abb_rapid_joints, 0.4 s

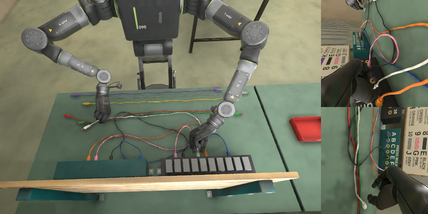R joints 83 57 -123 124 -1 -72 55, 447 -297 46, 40 -60 -69, 84 54 2, 9, tips 15 30 125, 16 63 125, 7 44 75, -10 40 66, -21 39 60. L joints 91 38 -126 73 13 15 20, 635 187 61, 72 -4 -69, 4 100 -2, 9, tips 15 -30 124, 15 -64 126, 7 -43 74, -9 -41 66, -21 -39 59. Torso joints 326. Base. Camera 832 32 809, -50 -1 -87, 4 100 -3
T_ROB_R: MoveAbsJ [83.0,57.4,-123.4,123.6,-1.3,-71.5,54.6], vmax, fine, tool0;
T_ROB_R: g_MoveTo 8.9;
T_ROB_R: Set_thumb [15.3,29.6,124.5];
T_ROB_R: Set_index [15.7,63.5,125.3];
T_ROB_R: Set_middle [6.7,43.5,74.5];
T_ROB_R: Set_ring [-9.8,40.1,65.9];
T_ROB_R: Set_little [-21.0,39.2,59.6];
T_ROB_L: MoveAbsJ [90.9,38.3,-125.9,73.2,12.8,14.8,20.1], vmax, fine, tool0;
T_ROB_L: g_MoveTo 8.7;
T_ROB_L: Set_thumb [15.2,-29.8,124.1];
T_ROB_L: Set_index [15.1,-64.0,125.5];
T_ROB_L: Set_middle [6.6,-43.0,74.1];
T_ROB_L: Set_ring [-9.5,-40.6,66.1];
T_ROB_L: Set_little [-21.3,-38.7,59.4];
Set_torso [326.0];
Set_base [0.0,0.0,0.0];

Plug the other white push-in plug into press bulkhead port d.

T_ROB_R: MoveAbsJ [84.1,65.4,-123.8,115.2,-9.2,-43.6,47.5], vmax, fine, tool0;
T_ROB_R: g_MoveTo 8.8;
T_ROB_R: Set_thumb [15.7,30.1,124.2];
T_ROB_R: Set_index [15.7,63.1,125.4];
T_ROB_R: Set_middle [6.6,43.6,74.7];
T_ROB_R: Set_ring [-9.9,40.1,65.4];
T_ROB_R: Set_little [-21.6,39.2,60.0];
T_ROB_L: MoveAbsJ [90.6,38.2,-125.8,72.9,12.8,14.9,20.0], vmax, fine, tool0;
T_ROB_L: g_MoveTo 9.1;
T_ROB_L: Set_thumb [14.8,-29.1,124.6];
T_ROB_L: Set_index [15.5,-64.0,125.1];
T_ROB_L: Set_middle [6.5,-43.3,74.0];
T_ROB_L: Set_ring [-9.5,-40.6,66.3];
T_ROB_L: Set_little [-20.9,-38.8,59.1];
Set_torso [327.1];
Set_base [-0.1,0.0,0.0];
